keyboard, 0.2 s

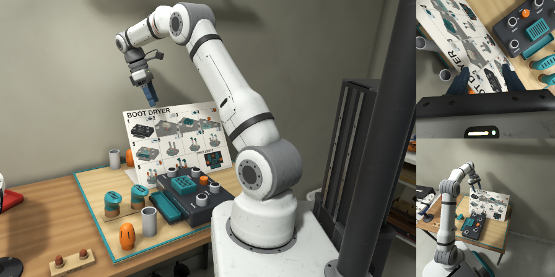R -194 257 1073, 37 93 0, 1 -1 -100, 60. Base. Camera 574, 1 35 94, 100 -3 0

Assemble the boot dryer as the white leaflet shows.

> a9 r21 w35 q7 l2
